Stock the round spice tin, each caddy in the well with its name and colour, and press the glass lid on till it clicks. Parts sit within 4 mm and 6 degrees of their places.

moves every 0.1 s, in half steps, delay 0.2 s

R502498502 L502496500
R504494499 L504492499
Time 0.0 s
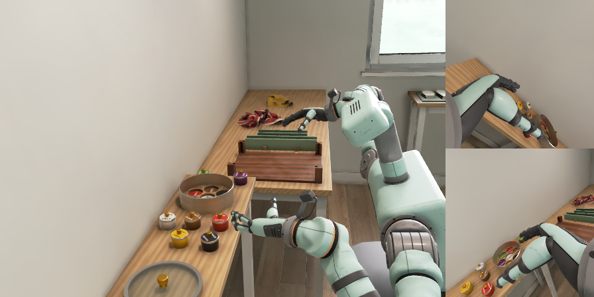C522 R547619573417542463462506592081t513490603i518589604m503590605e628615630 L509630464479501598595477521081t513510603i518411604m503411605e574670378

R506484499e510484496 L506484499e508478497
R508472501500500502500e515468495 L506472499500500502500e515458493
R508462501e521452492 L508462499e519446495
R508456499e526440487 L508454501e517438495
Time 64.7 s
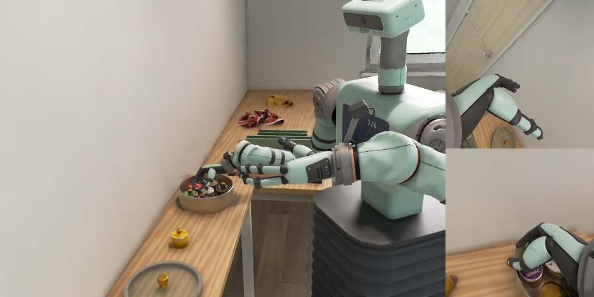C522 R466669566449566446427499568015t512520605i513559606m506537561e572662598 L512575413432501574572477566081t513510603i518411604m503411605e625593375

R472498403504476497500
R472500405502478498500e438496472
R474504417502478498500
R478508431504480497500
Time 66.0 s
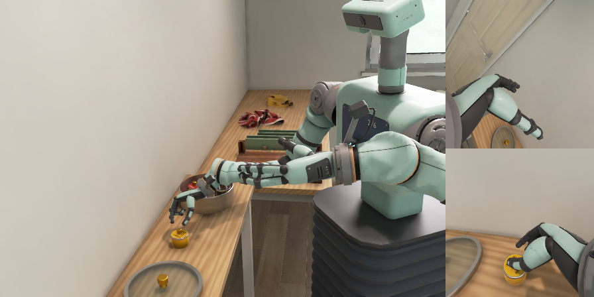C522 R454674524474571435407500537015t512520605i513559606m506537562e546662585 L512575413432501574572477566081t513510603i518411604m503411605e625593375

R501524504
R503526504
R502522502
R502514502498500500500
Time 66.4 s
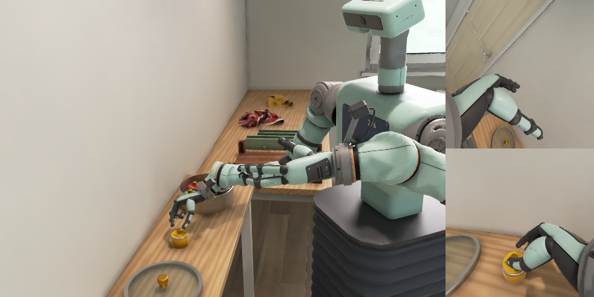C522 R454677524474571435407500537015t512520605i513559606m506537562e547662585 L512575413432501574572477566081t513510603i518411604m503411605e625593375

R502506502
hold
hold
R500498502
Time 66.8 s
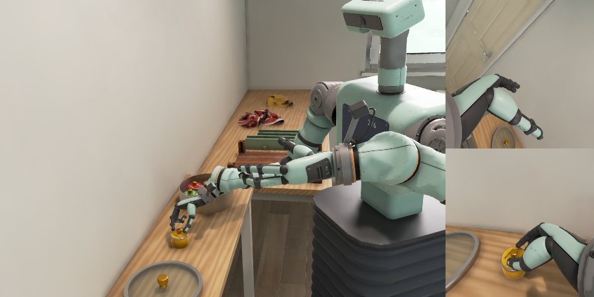C522 R454680524474571434407500537015t512520605i513559606m506537562e548662585 L512575413432501574572477566081t513510603i518411604m503411605e625593375

hold
Rt500503500i499496500
R502498502t500506500i500494500
R502500500i500493500
Rt500505500i501493500
R500498502t500505500i501493500
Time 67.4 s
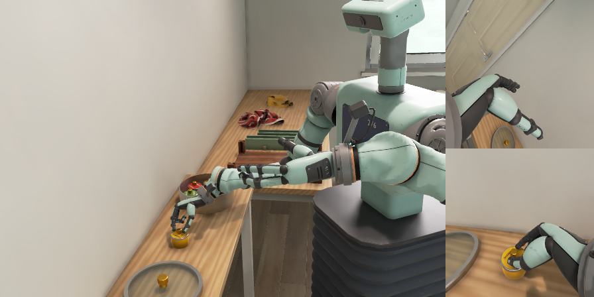C522 R454681524474571434407500537010t512524605i513555606m506537562e548662585 L512575413432501574572477566081t513510603i518411604m503411605e625593375

Rt500505500i501493500
Rt500504499i500495498
Rt501508497i501491496m500500498
Rt501513495i502487494m500500497
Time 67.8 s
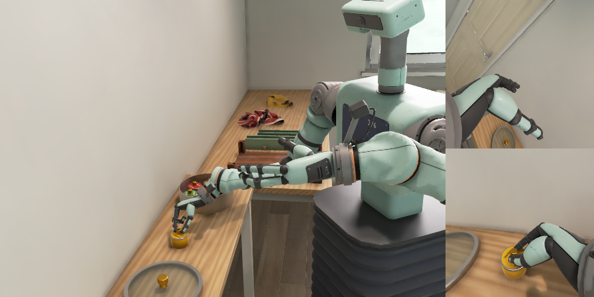C522 R454681524474571434407500537004t513526605i513550607m506537562e548662585 L512575413432501574572477566081t513510603i518411604m503411605e625593375

Ri502488495
R502494502t501514496i502487496m500500497
R502472502t501513496
R503448506500498500500m500500497
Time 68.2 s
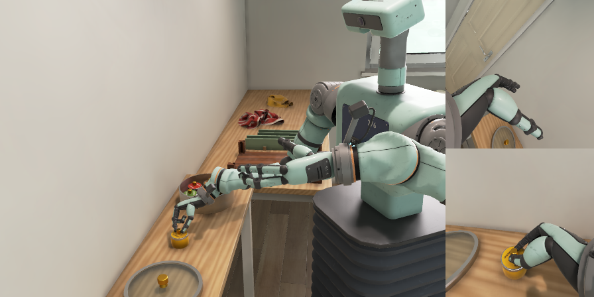C522 R454681524474571434407500537003t513527604i513549605m506537559e548662585 L512575413432501574572477566081t513510603i518411604m503411605e625593375

R509428517
R518420534500496500500e490482540
R532430558t502513496i502487495m500500498
R542446580500496500500
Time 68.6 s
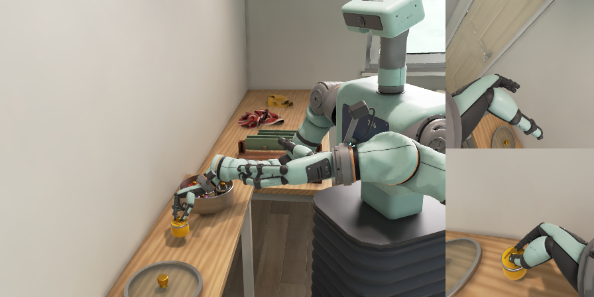C522 R455669526475571434407500536003t512527604i513549606m506537556e547661587 L512575413432501574572477566081t513510603i518411604m503411605e625593375

R548462591500494500500
R551478597500494500500m500500498
R551490597498494500500
R551496597498494500500
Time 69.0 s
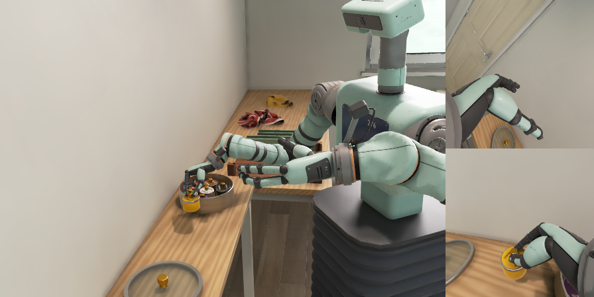C522 R464659544477571434405500532003t512527604i513549606m506537555e552656602 L512575413432501574572477566081t513510603i518411604m503411605e625593375

R549500597500494500500
R548502593
R544506584500496500500
R539508573500494500500
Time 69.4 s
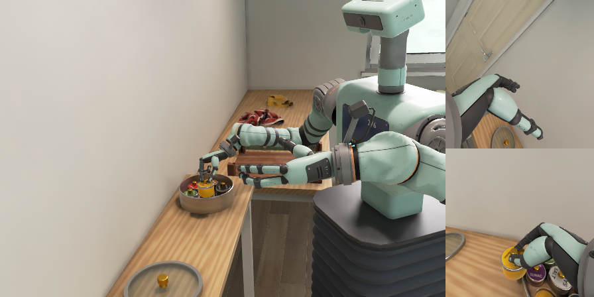C522 R475658565480571432404500528003t512527604i513549606m506537553e569646619 L512575413432501574572477566081t513510603i518411604m503411605e625593375

R530514556
R521518539500496500500
R510512521
hold
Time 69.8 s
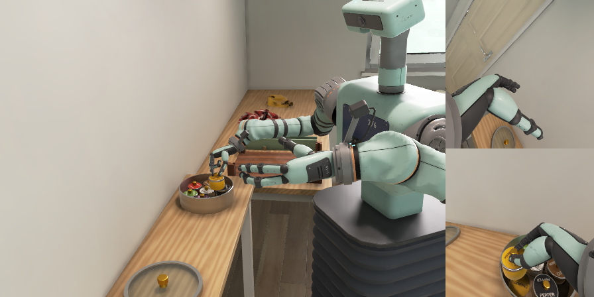C522 R483661579482571432403500525003t512527604i513549606m506537553e582637627 L512575413432501574572477566081t513510603i518411604m503411605e625593375

hold
hold
R502522498e504518487
R503544495e507530479
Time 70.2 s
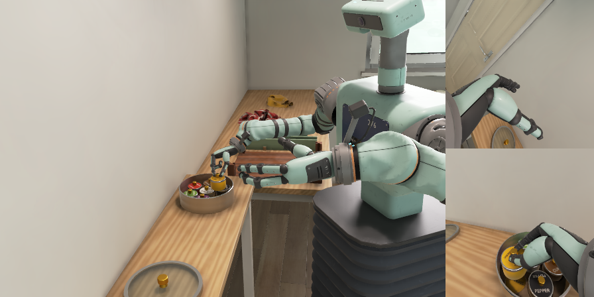C522 R483663581483571431403500524003t512527604i513549606m506537553e584636628 L512575413432501574572477566081t513510603i518411604m503411605e625593375

R502552498
R500550500
R500540500
R502530500
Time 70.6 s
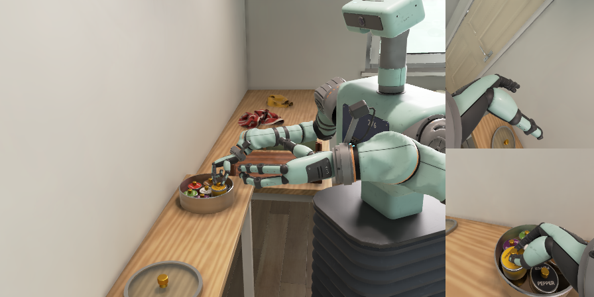C522 R484672581483571431403500524003t512527604i513549606m506537553e585640624 L512575413432501574572477566081t513510603i518411604m503411605e625593375

R502520500
R502514500
hold
hold
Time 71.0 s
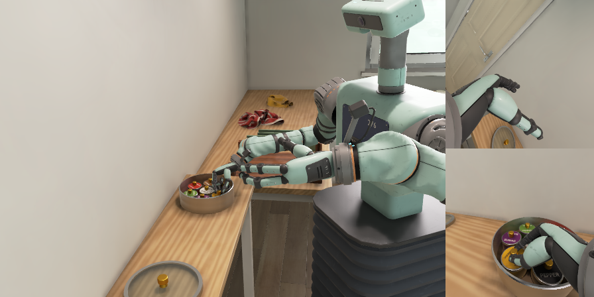C522 R484679580483571431403500524003t513527604i513549606m506537553e585643622 L512575413432501574572477566081t513510603i518411604m503411605e625593375

R500500500
hold
Rt501510497i502490496m500501500
Rt500503499i500497499m500501500
R500498500t500499500i500501500m500499500
Rt500499500i500501500m500499500
Rt500498500i500502500
R500496500t500498500i500502500
R500490500t500495500i499507500m500500501
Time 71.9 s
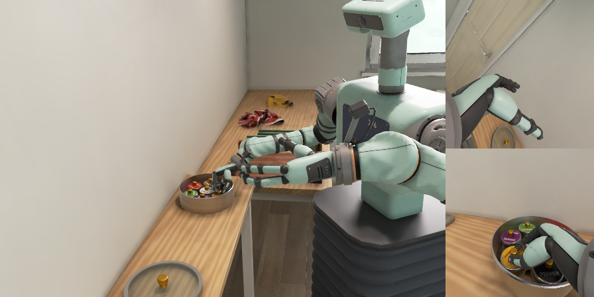C522 R484680581483571431403500524006t513525605i513551606m506537553e585643622 L512575413432501574572477566081t513510603i518411604m503411605e625593375

R502472498t500494500i499508500m500500502
R498456490t500496500m500500506
R487458462t500499500i500502500
R478470431500498500500m499500505
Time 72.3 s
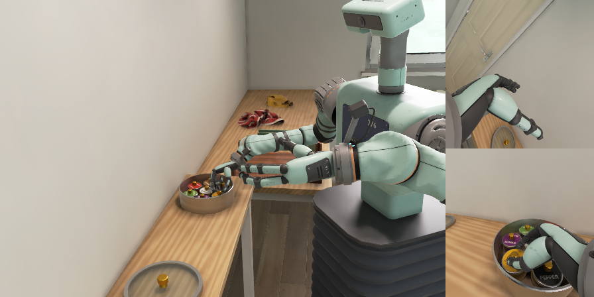C522 R484676580483571431403500524015t513520605i512558606m506537555e585643622 L512575413432501574572477566081t513510603i518411604m503411605e625593375

R471480414m499500504e451544462
R468484406e445550450
R468488404498498500500e442546445
R470490406m500500501e441542441
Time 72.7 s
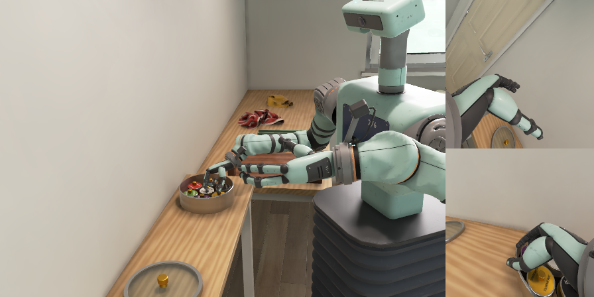C522 R478670564483571431403500524015t513520605i513559606m505536561e577648618 L512575413432501574572477566081t513510603i518411604m503411605e625593375

R470492406498498500500e441538437
R470494404
R470494404500498500500
R470494406
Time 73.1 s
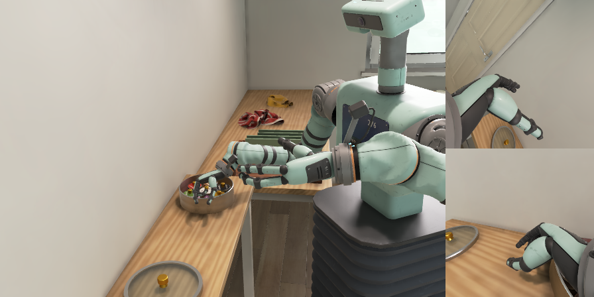C522 R471669543484570430403501522015t513520605i513559606m505536562e564657605 L512575413432501574572477566081t513510603i518411604m503411605e625593375

R470496406498498502500
R470498406
R470498406498498500500
R470498406
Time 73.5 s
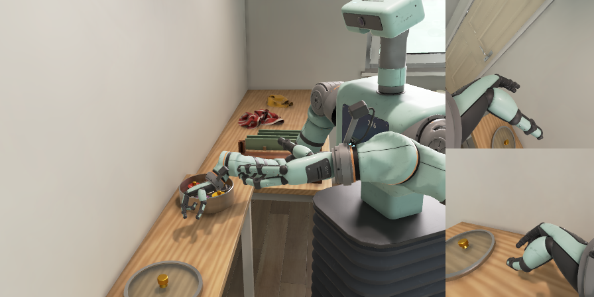C522 R464669521485570430402500521015t513520605i513559606m505536562e552663589 L512575413432501574572477566081t513510603i518411604m503411605e625593375

R468500406500498500500
R468502408500498502500
R470504408498498502500e454480441
R473506411498498500500e448472456
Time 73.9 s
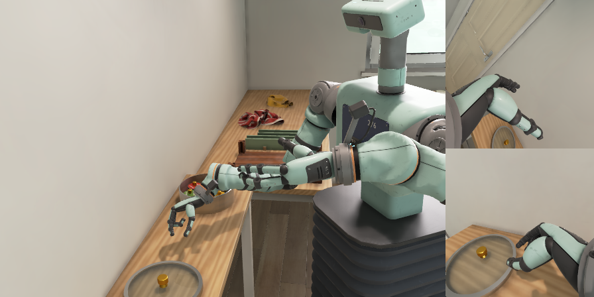C522 R457670499487570429402500519015t513520605i513559606m505536562e542663571 L512575413432501574572477566081t513510603i518411604m503411605e625593375

R475508423498498500500e447468464
R477510437e458470466
R482516454e473478470
R489520469498498500500e481484481
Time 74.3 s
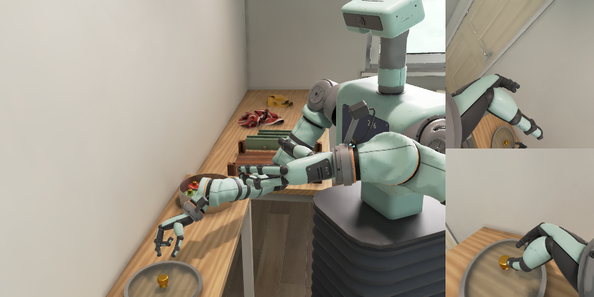C522 R450672480487569429402500518015t513520605i513559606m505536562e532657560 L512575413432501574572477566081t513510603i518411604m503411605e625593375

R496512487e488490492
Re496496499
hold
hold
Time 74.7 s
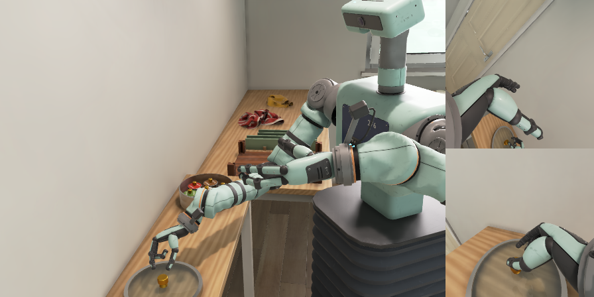C522 R448675473488568428401500517015t513520605i513559606m505536562e527654555 L512575413432501574572477566081t513510603i518411604m503411605e625593375

hold
hold
hold
R501496504
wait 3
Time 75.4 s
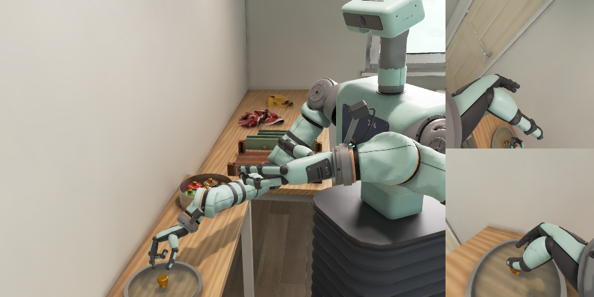C522 R448675474488568428401500517015t513520605i513559606m505536562e527654555 L512575413432501574572477566081t513510603i518411604m503411605e625593375

R503506504t500496500i500504500
R503514504t500492500i500508500
R502518502
R503518504
R503522504
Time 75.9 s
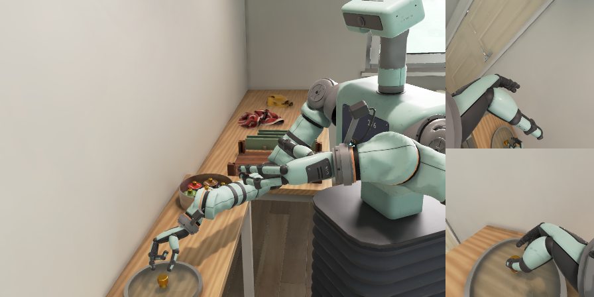C522 R448677474488568428401500517020t513516605i513562606m505536562e528654556 L512575413432501574572477566081t513510603i518411604m503411605e625593375

R500526502e494498503
R500516502e492496503
R501508504e496498501
hold
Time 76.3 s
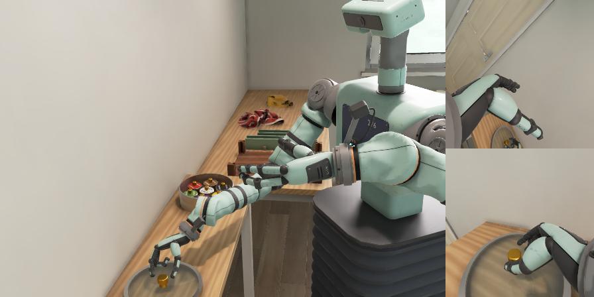C522 R448683474488568428401500517027t513512605i513567606m505536562e528654556 L512575413432501574572477566081t513510603i518411604m503411605e625593375

hold
hold
R502498502t500507500i500493500
hold
Ri500493500
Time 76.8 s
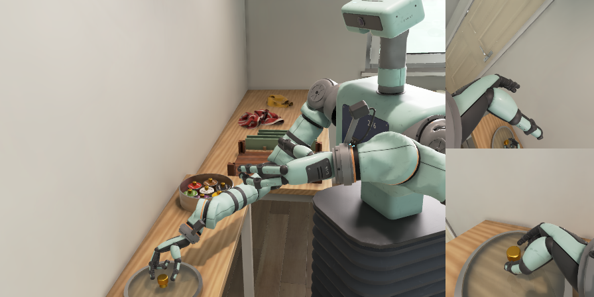C522 R448684474488568428401500517027t513512605i513567606m505536562e527654556 L512575413432501574572477566081t513510603i518411604m503411605e625593375

Rt500505500i500492500
R502498502t500504500i500493500
Rt500504500i500492500
Rt500504499i501492498
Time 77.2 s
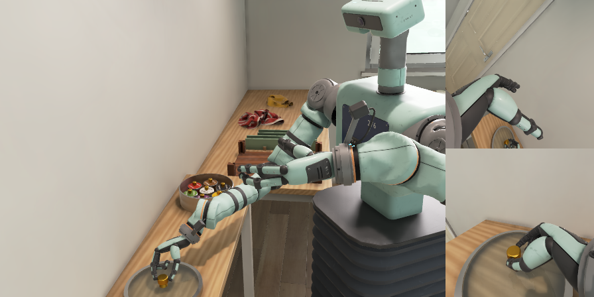C522 R448684474488568428401500517016t513519605i513558606m505536562e528654556 L512575413432501574572477566081t513510603i518411604m503411605e625593375

Rt501512497i502485495m500500498
Rt502520493i504479491m500500497
Rt502523492i504478491
Rm500500497
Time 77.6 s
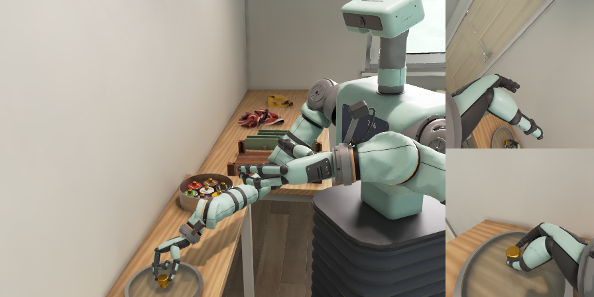C522 R449684474488568428401500517013t513520605i513555606m505537561e528654556 L512575413432501574572477566081t513510603i518411604m503411605e625593375

R500492502
R501472504500502500500i501478491m500500497
R503448508
R508430521500506500500
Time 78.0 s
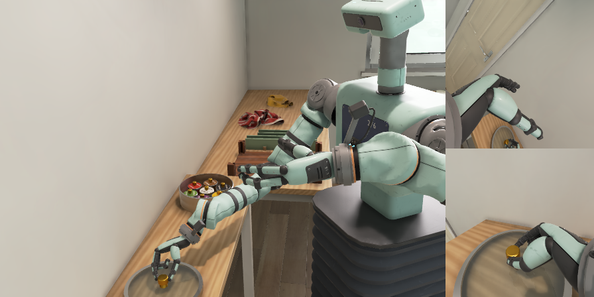C522 R448684474488569428401500517012t513521604i516554606m505537558e528654556 L512575413432501574572477566081t513510603i518411604m503411605e625593375

R511424543500510500500t504522493m500500498
R516432568500512502500e515512540
R520446586498514500500e521516553
R522460596498514500500m500501498e530518556
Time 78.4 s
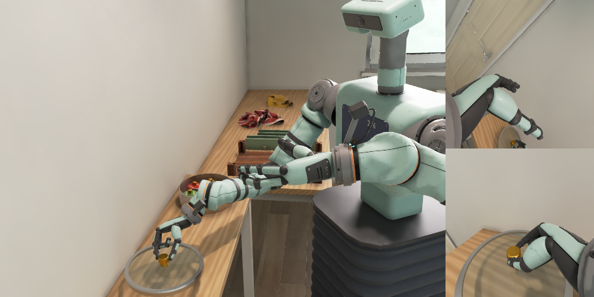C522 R450670480484569429403500522012t512521604i513554605m505537555e529655559 L512575412432501574572477566081t513510603i518411604m503411605e625593375

R523470602500514500500e534516557
R523478602500514500500e538514558
R523484604500516500500e540512558
R523488604500516500500e544510558
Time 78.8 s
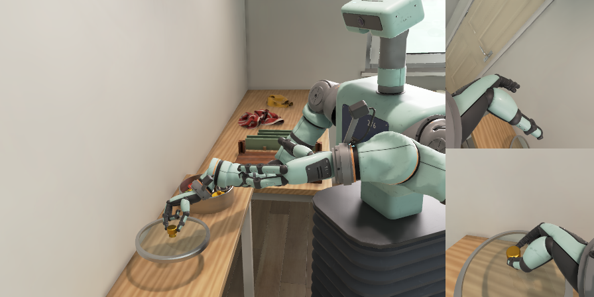C522 R454662501476569431406500533013t513521604i513554605m505537553e535659571 L512575413432501574572477566081t513510603i518411604m503411605e625593375

R523492604500516500500e546506557
R523494604500516500500e548502557
R523496604500516500500e550500557
R525498603500516500500e552496554
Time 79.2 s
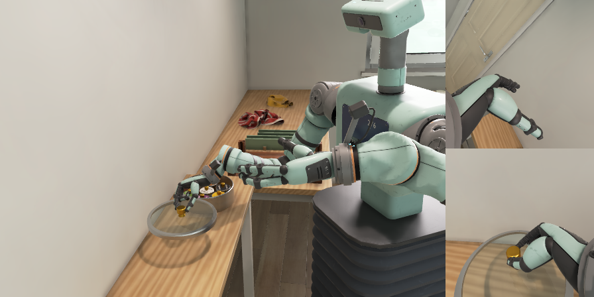C522 R459660524468568434410500544013t513521604i513554605m505538553e545661584 L512575413432501574572477566081t513510603i518411604m503411605e625593375

R525500603500518500500e554494554
R523500604500518500500
R523500604500516500500
R523500604500516500500
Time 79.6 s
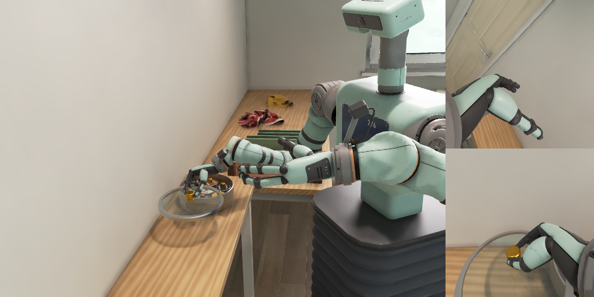C522 R464660546460568439416500555013t513521604i513554605m505538553e556661596 L512575413432501574572477566081t513510603i518411604m503411605e625593375

R523500604500516500500
R525502601500516500500e556476541
R524504597502516500500e553476538
R521506588502514500500e547480527
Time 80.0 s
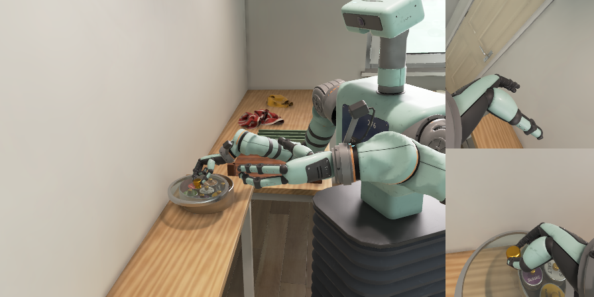C522 R468661569453568444423501564013t513521604i513554605m505538553e569657607 L512575413432501574572477566081t513510603i518411604m503411605e625593375

R518508574500514500500e539486516
R516512556500514500500e531494505
R511514539500512500500
R505508519
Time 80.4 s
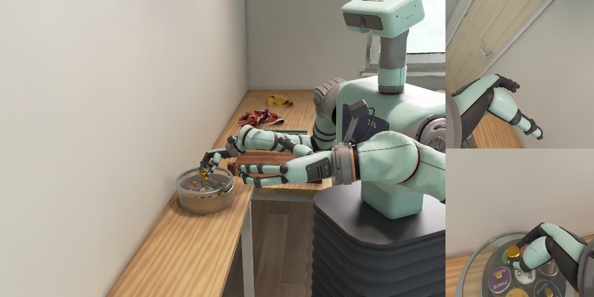C522 R472663587448569449431500572013t513521604i513554605m505538553e579652613 L512575413432501574572477566081t513510603i518411604m503411605e625593375

hold
hold
R502496500500502502500
hold
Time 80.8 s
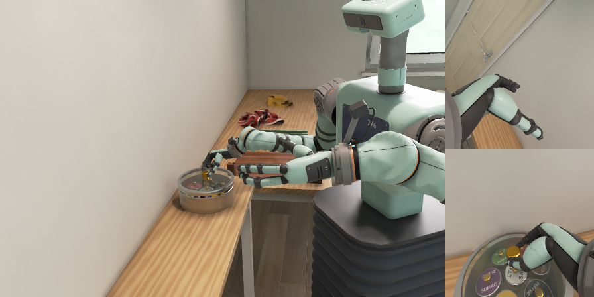C522 R473665591446569451433501575013t513521604i513554605m505538553e582652613 L512575413432501574572477566081t513510603i518411604m503411605e625593375

R502496500500500500500
hold
hold
R502504502498500502500
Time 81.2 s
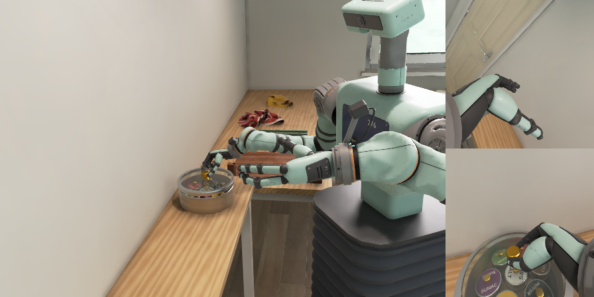C522 R473665591445568452434500575013t513521604i513554605m505538553e583653612 L512575413432501574572477566081t513510603i518411604m503411605e625593375

R502512502
R502514502498500502500
R502514500
R502512500
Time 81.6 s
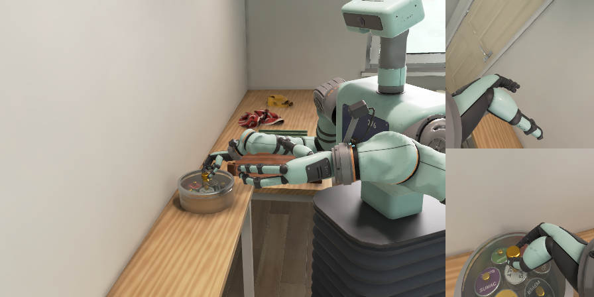C522 R473667591445567451434500575013t513521604i513554605m505538553e583653612 L512575413432501574572477566081t513510603i518411604m503411605e625593375

R502510502
R502504502
hold
hold
